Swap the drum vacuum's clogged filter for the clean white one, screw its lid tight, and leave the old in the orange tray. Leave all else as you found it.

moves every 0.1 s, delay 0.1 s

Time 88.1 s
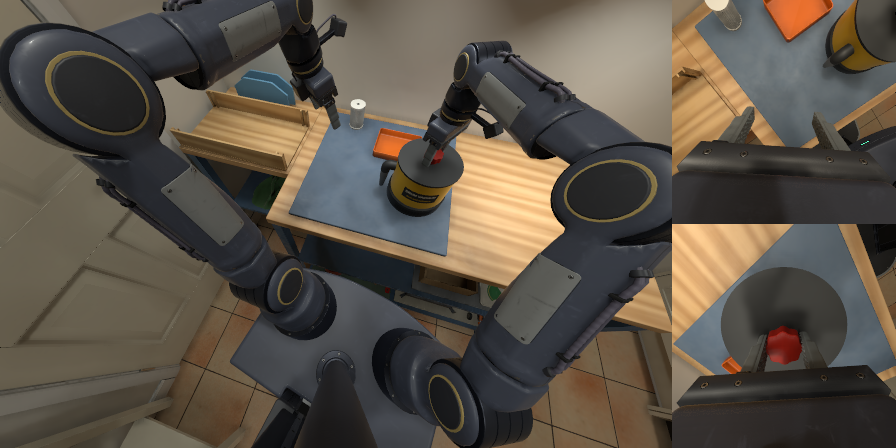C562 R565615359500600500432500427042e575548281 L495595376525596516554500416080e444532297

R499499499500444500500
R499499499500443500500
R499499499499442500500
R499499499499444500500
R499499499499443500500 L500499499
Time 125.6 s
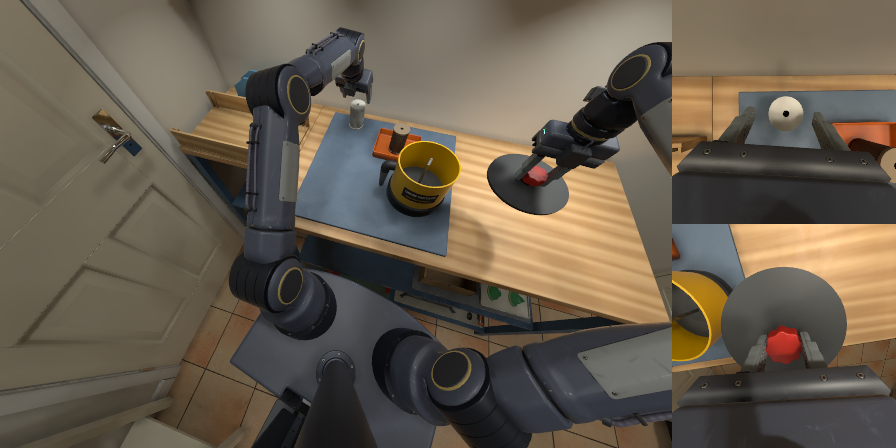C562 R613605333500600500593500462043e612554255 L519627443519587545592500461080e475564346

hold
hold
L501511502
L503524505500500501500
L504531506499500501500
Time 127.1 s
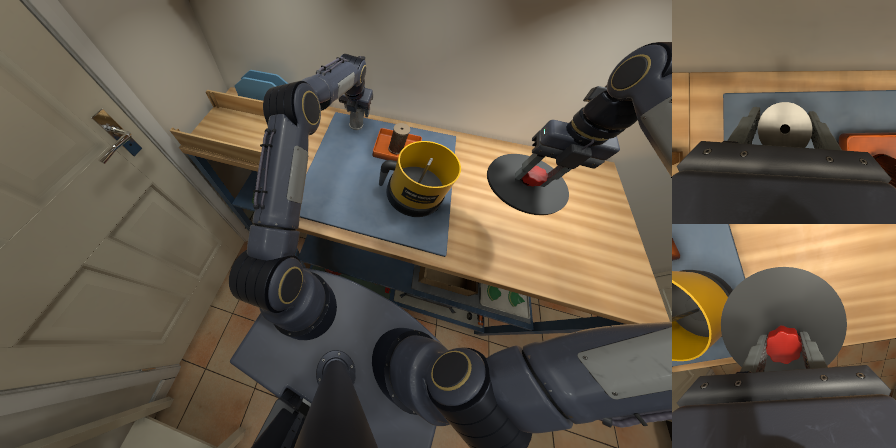C562 R613605333500600500593500462043e612554255 L522644447518588544592500461062e479574351

L499499498501500500495
L499499498501500500495
L500499499500500500495
hold
hold
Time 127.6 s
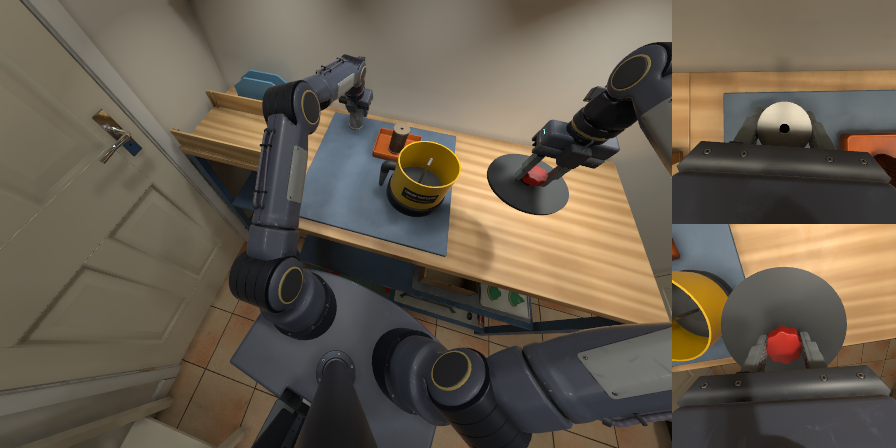C562 R613605333500600500593500462043e612554255 L522644447518588544592500461055e478574351

L499499498500500500495
hold
hold
hold
L499485499
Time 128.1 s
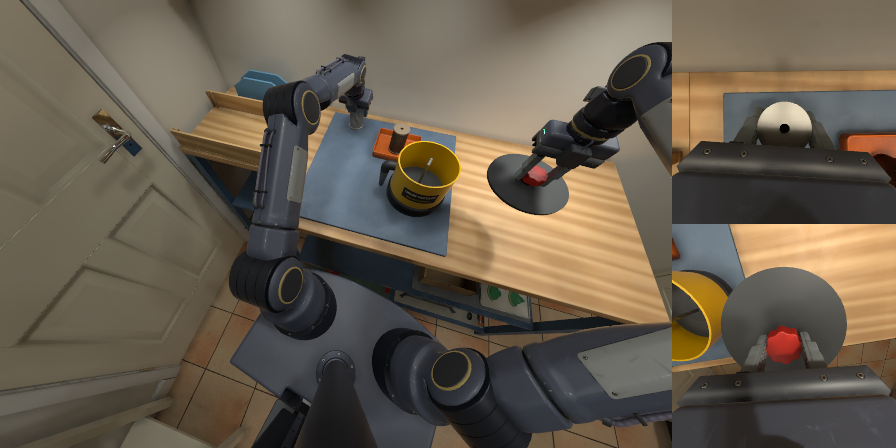C562 R613605333500600500593500462043e612554255 L522644447518588544592500461055e478574351

L501472496
L510466482500502500500
L518468465500504500500
L522468457500504500500
L522469456500504500500
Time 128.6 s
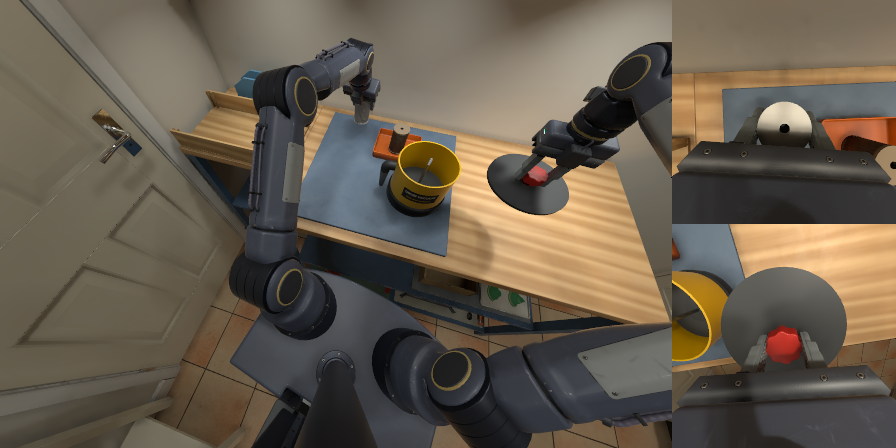C562 R613605333500600500593500462043e612554255 L527630437520588543591500458055e478564346

L522470457500504500500
L522470456500505500500e495476477
L522470456500505500500
L522470457499505500500
L522469457499504500500
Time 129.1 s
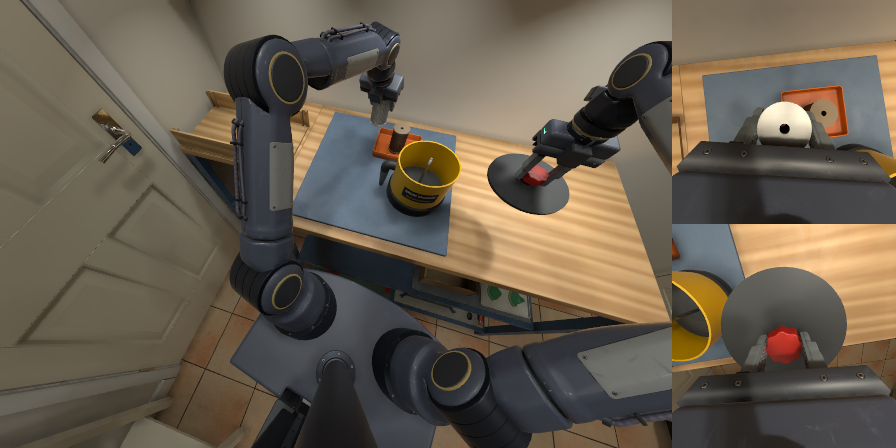C562 R613604333500600500593500462043e612554255 L540613412523588542587501450055e475546330

L522470457500504500500
L522470456500505500500
L522470455500505500500
L523475455500504500500
L525480452500505500500
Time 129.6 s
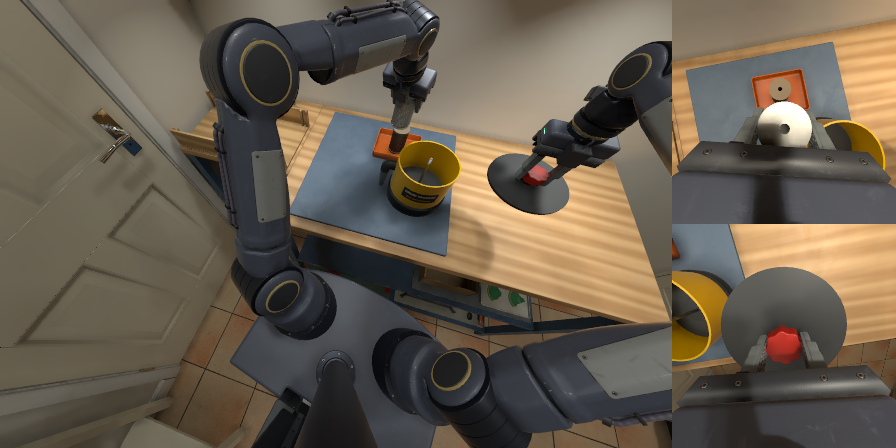C562 R613604333500600500593500462043e612554255 L551599392526588540583501444055e475539320

L525490452499505500500
L525497449499505500500
L524505451500504500500
L523510454500504499500
L515508471500503499500
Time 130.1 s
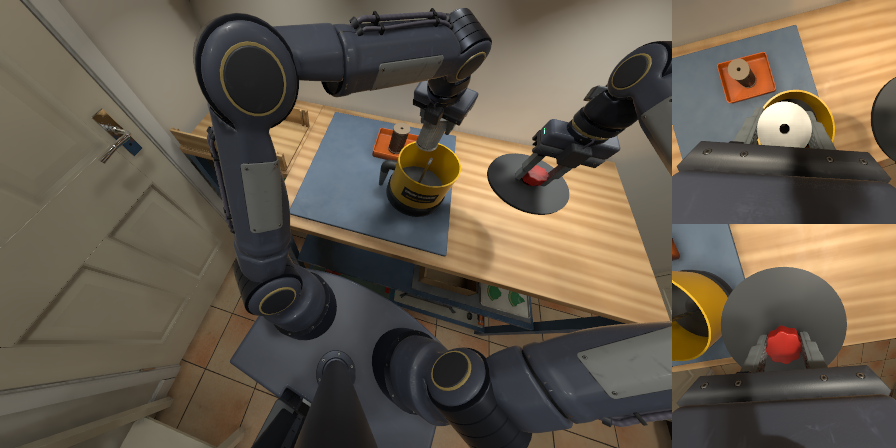C562 R613604333500600500593500462043e612554255 L564597367529588537578501437055e476535312

L505503488
hold
hold
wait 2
L498499500
hold
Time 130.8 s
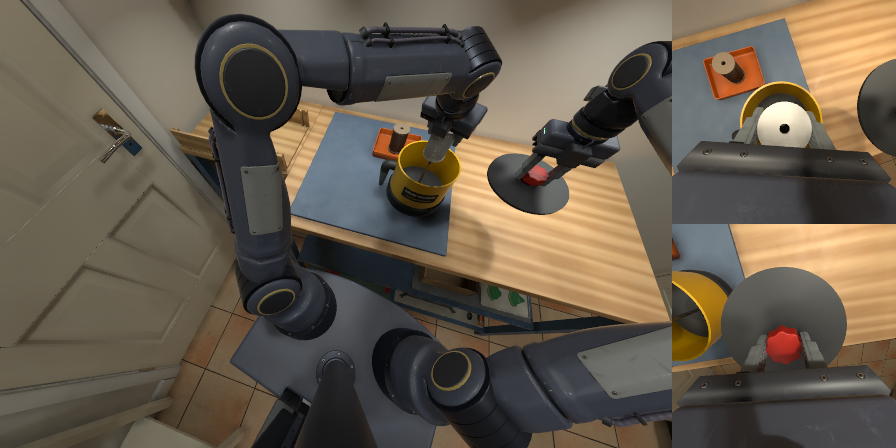C562 R613604333500600500593500462043e612554255 L567599362531588537577500436055e477534310

L498499500
hold
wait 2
L500504498
L500509498
L500512498
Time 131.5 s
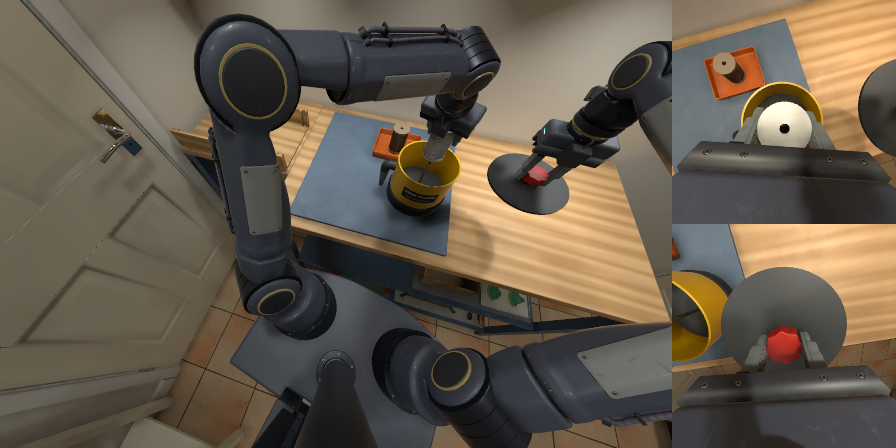C562 R613604333500600500593500462043e612554255 L567599362531588537577500436055e477535310

L499514499
L499523500
L499532500
L499537499
L499537499
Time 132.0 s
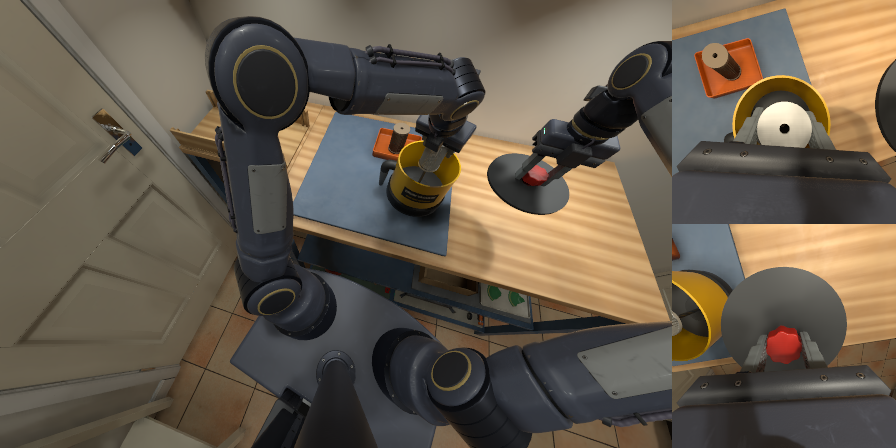C562 R613604333500600500593500462043e612554255 L567610362530588537577500436055e480536312

L498536499
L498536499
L499526499
L499516499500500500525
L499507499
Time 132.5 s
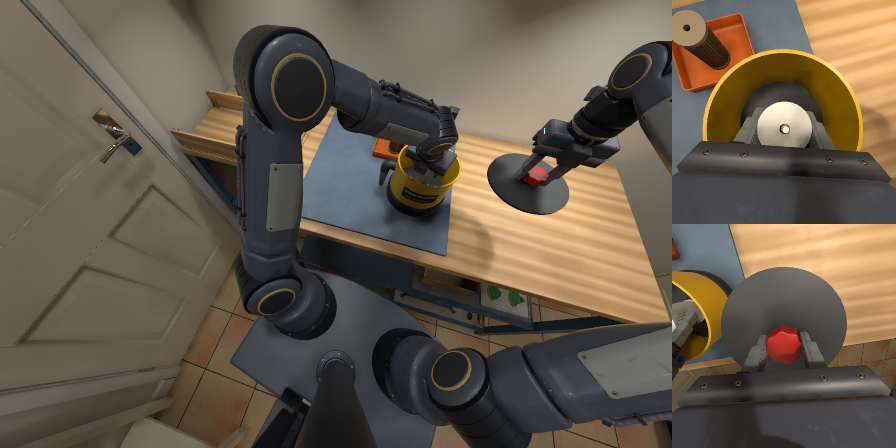C562 R613604333500600500593500462043e612554255 L567629362531588537577500436055e486538314

hold
hold
hold
hold
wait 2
L497481497
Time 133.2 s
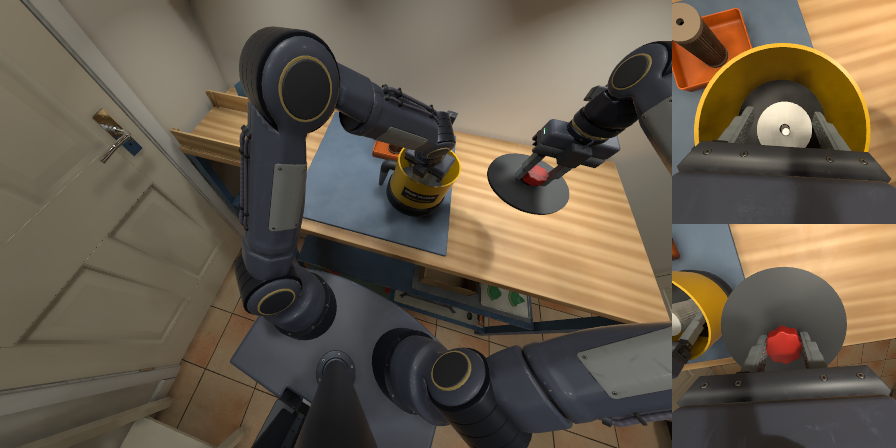C562 R613604333500600500593500462043e612554255 L567631362530588537577500436080e487539315

L494463494
L493454492
L490458493500501500500
L475468500499503502500
R496499501500499500500 L456480507497505503500
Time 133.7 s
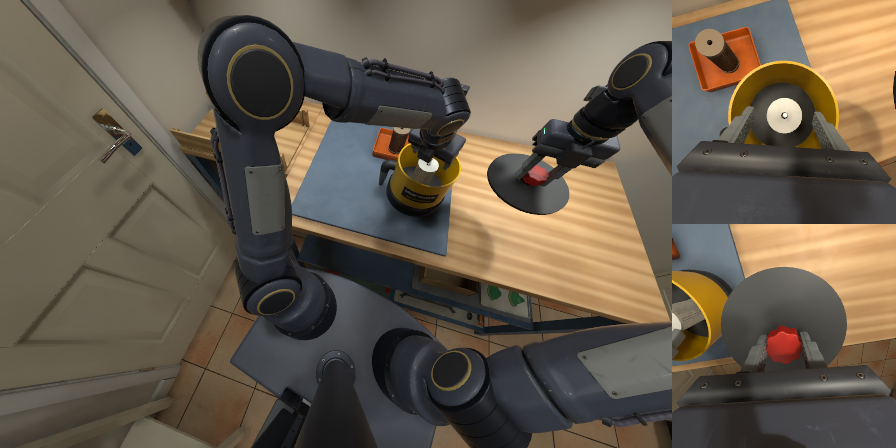C562 R613604333500600500593500462043e612554255 L564613359531588536576500435080e478535311

R479499510500494500500 L445486511497507503500
R460499520500487500500 L445487511497507503500
R451499525500484500500 L446487510497507504500
R450500526500484500500 L446486510497507504500
R450500526500484500500 L445486510497507504500
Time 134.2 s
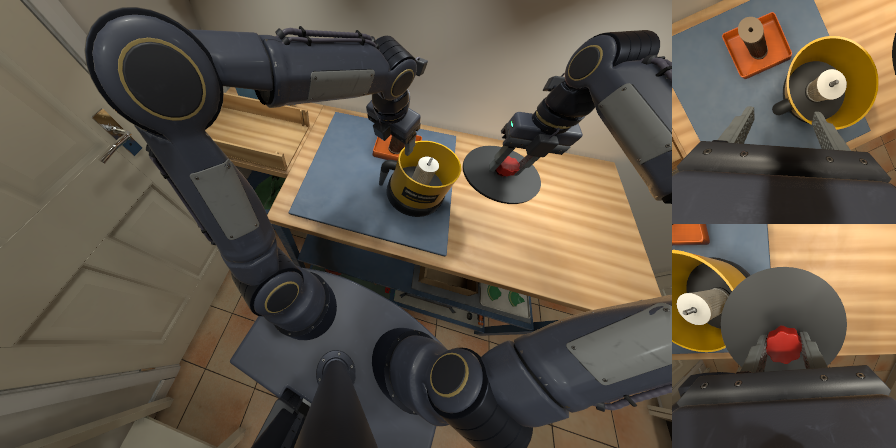C562 R598605342500600499598500479043e609555263 L536605365529591528568501426080e458532306

R451500525500484500500 L445486510497506504500
R452500525500484500500 L446486510497506503500
R452501525500484500500e477513535 L446485510497507503500
R456503523501485500500 L445485510497507504500
R465504518501488501500 L450487509497507504500
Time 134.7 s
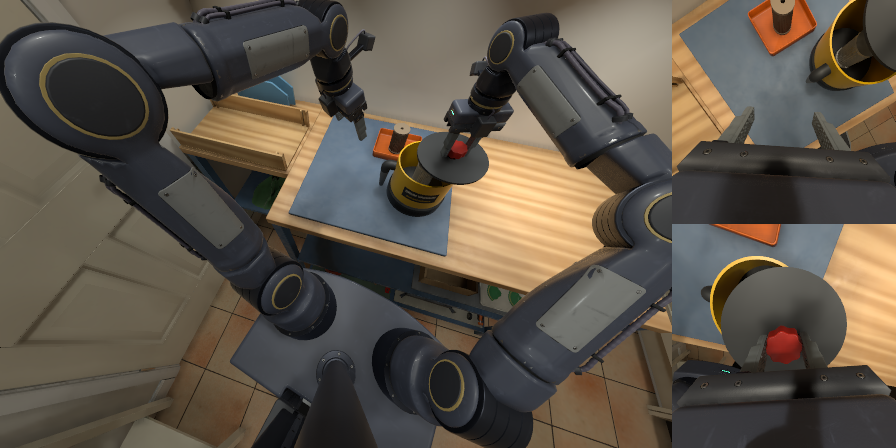C562 R572606355501600499600499509043e598560281 L508598370527594519558500419080e446532297

R480502509500493501500 L469492505
hold
L500499499
R501498498
hold
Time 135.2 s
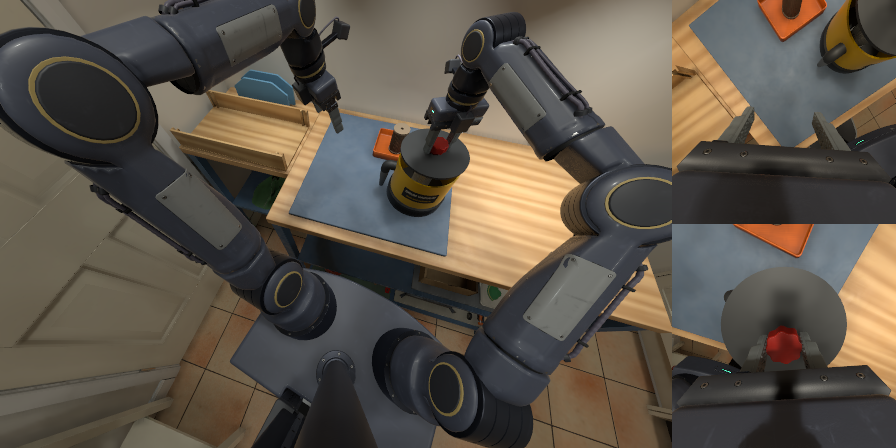C562 R565607359500600499598500517043e592562287 L497595373525595516554500416080e444532295

hold
L501500498
R501498498 L502500498
hold
hold
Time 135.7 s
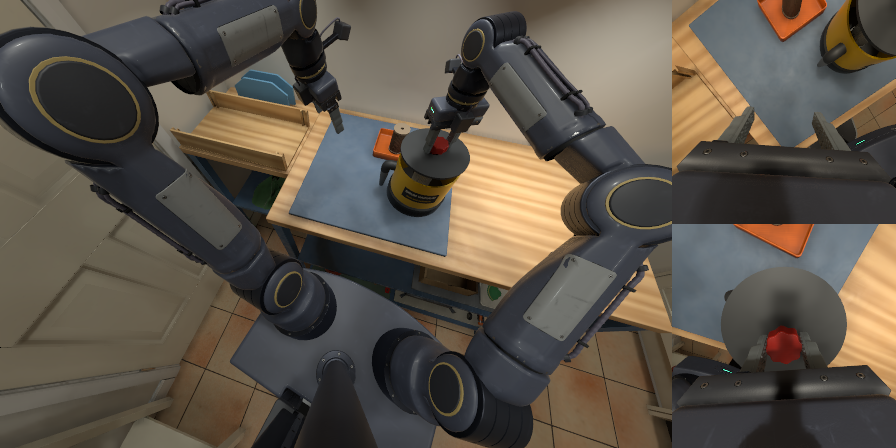C562 R565607359500600499598500517043e592562287 L497595372525596516554500416080e444532295

hold
R500510498501500500500
R500521498
R501521498
R501514499500503500500
R501507499500522500500
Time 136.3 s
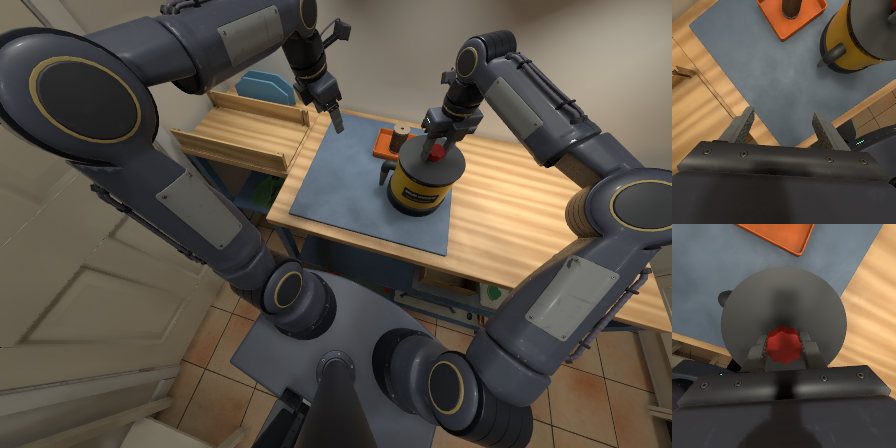C562 R565613359500600500598500517043e595563287 L497595372525595516554500416080e444532295

R500503499500542500500
R500503499500552500500
R500503498500557500500e495495499
R500503498500557500500
R499503498500558500500
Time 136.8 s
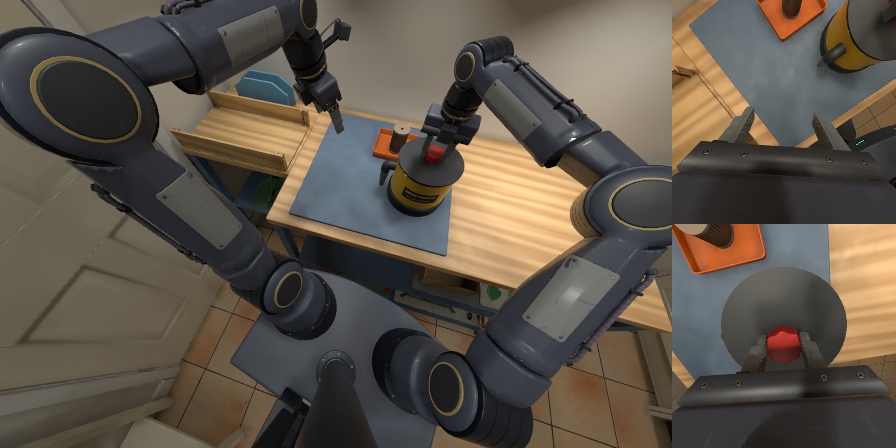C562 R565614359500600500586500450042e593561286 L497595373525595516554500416080e444532295

R499503498500557500500
R499503498500557500500
R499503498499557500500e494496500
R499503498499557500500
R499503498500556500500
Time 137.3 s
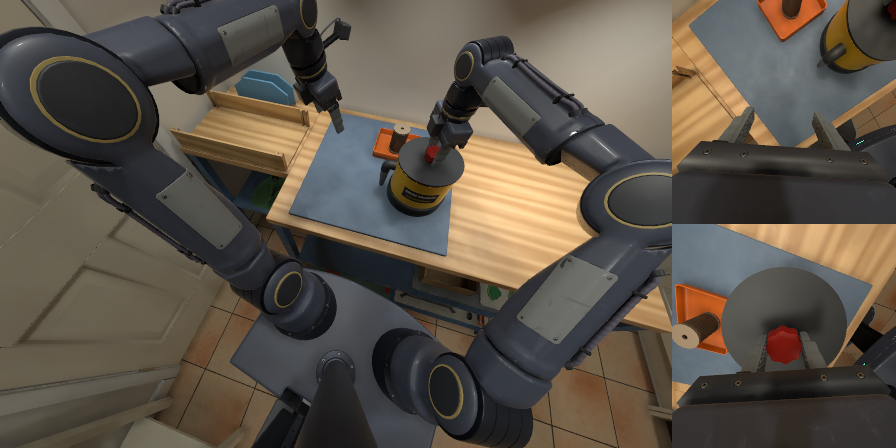C562 R565614359500600500500500400042e589557284 L497595373525595516554500416080e444532295

R499503499500557500500
R499503499499557500500
R499503499499557500500
R499503499500557500500 L500499499
R499503499500557500500e494496499
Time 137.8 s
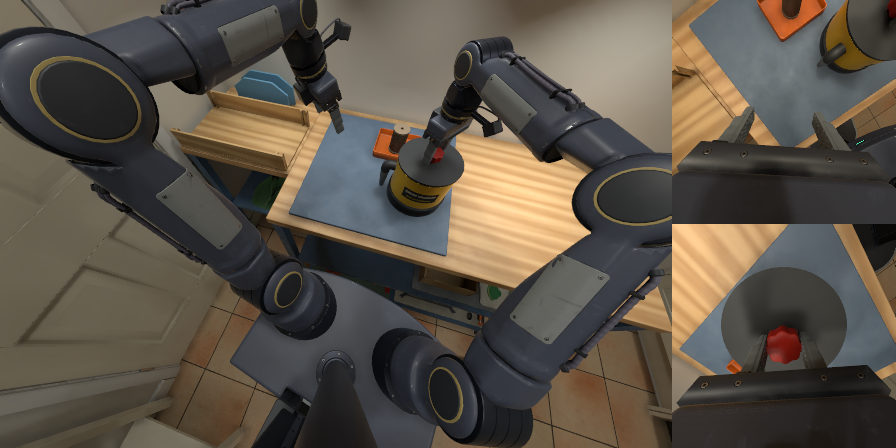C562 R565614359500600500414500448042e585553283 L497595373525595516554500416080e444532295

R499503499500556500500
R499502499500557500500
R499502499500557500500
R499502499500558500500
R500502499500557500500
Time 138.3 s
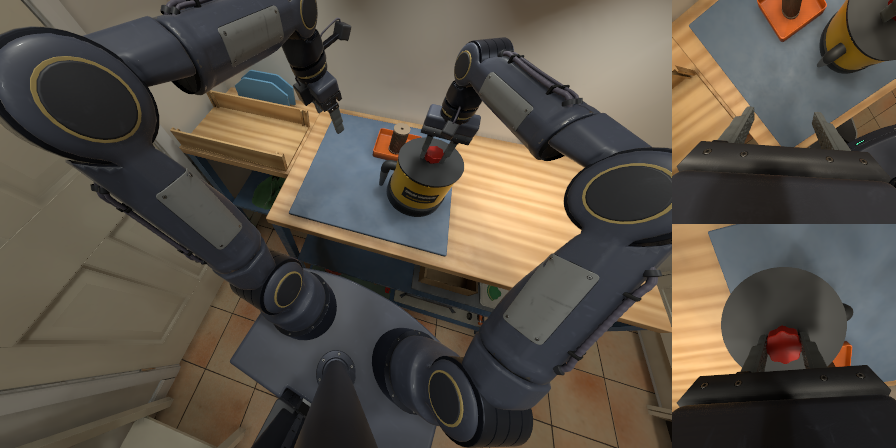C562 R565615359500600500412500548042e580550282 L497595373525595516554500416080e444532295

R500502499500556500500
R500502499500557500500
R500501499500557500500
R500501499500558500500e491498500
R500501499500558500500
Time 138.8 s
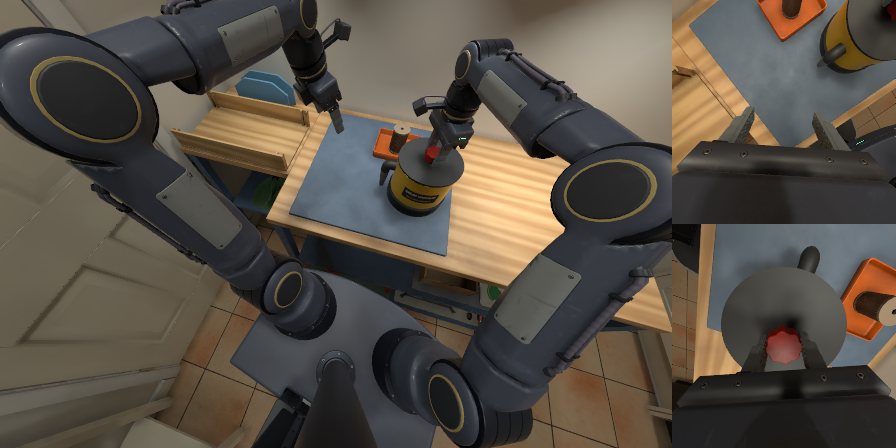C562 R565615359500600500495500600042e574547281 L497595373525595516554500416080e444532295

R500501499500556500500
R500501499500557500500
R500500499500556500500
R500500499500554500500
R500500499500542500500
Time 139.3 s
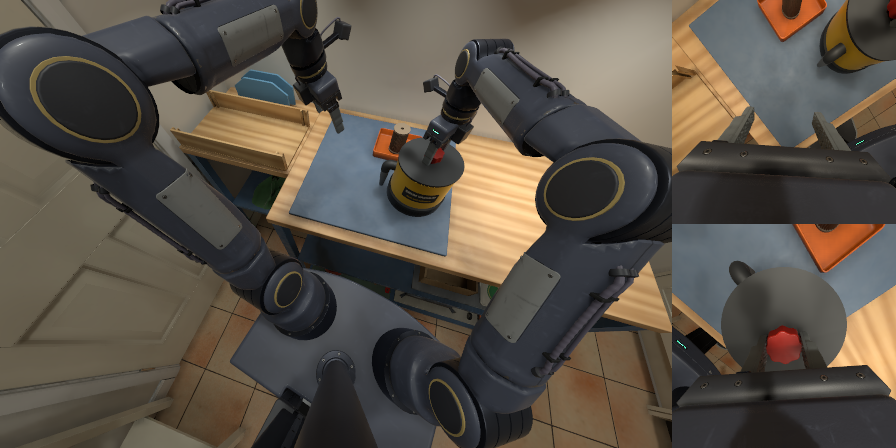C562 R565614359500600501589500546042e567545281 L497595373525595516554500416080e444532295

R500500498500528500500
R500501498500519500516e481499502
R500500498500511500500
hold
R500500499
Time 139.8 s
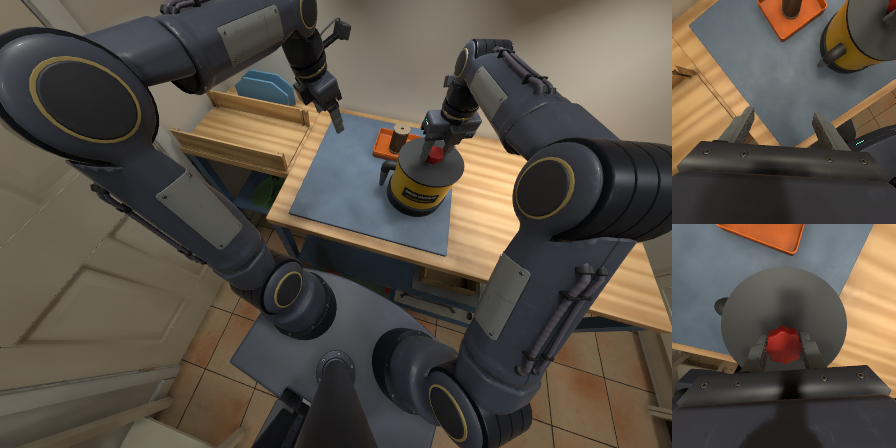C562 R565615359500600500600500507046e561545281 L497595372525595516554500416080e444532295

hold
hold
hold
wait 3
R501500498
hold
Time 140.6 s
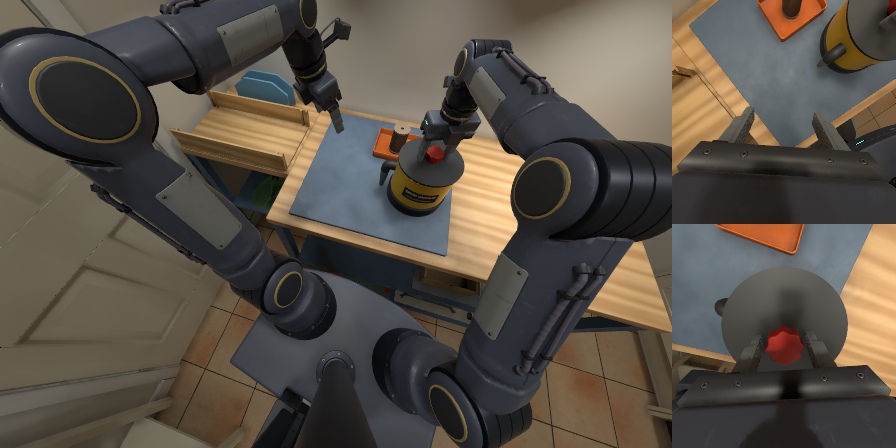C562 R565615359500600500600500507058e561545281 L497595372525595516554500416080e444532295

hold
R501499499
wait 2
R500499499500486500500
R500499499500465500500
R501499498500451500500
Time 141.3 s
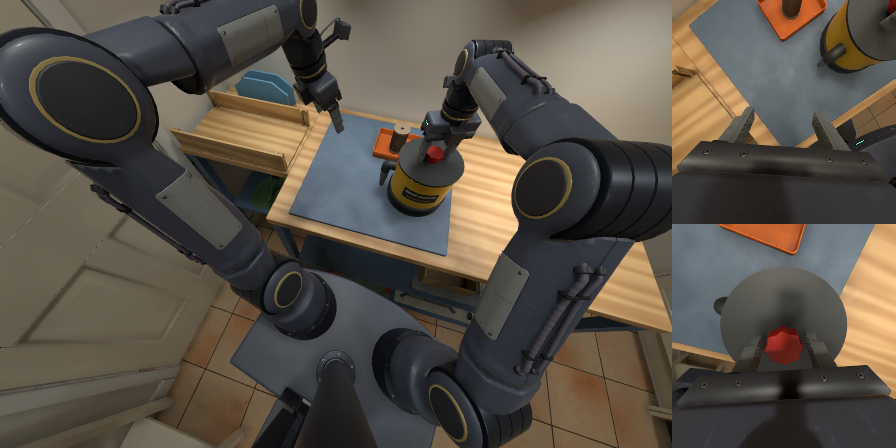C562 R565615359500600500599500514058e562545281 L497595372525595516554500416080e444532295

R500500498500445500500
R500500498500444500500
R500499499500442500500
R501499499500442500500
R500499499500442500500
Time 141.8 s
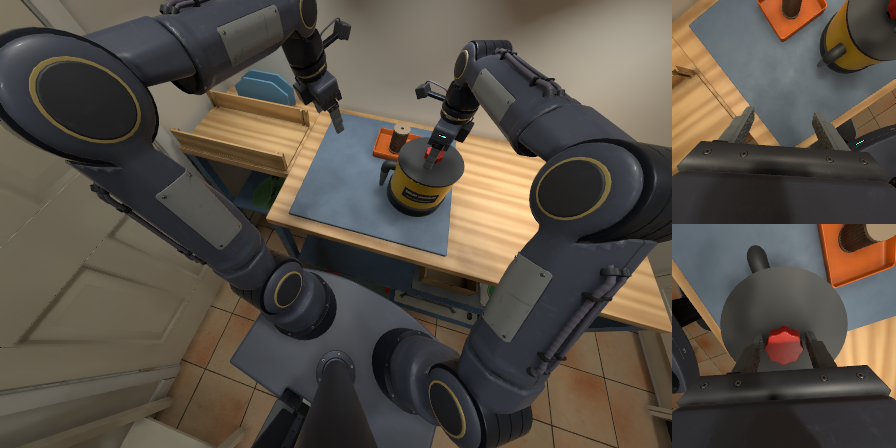C562 R565615359500600500545500589058e568546281 L497595372525595516554500416080e444532295

R500500498500443500500
R500500498500443501500
R500499498500444501500
R500499499500444500500
R500499499500444500500
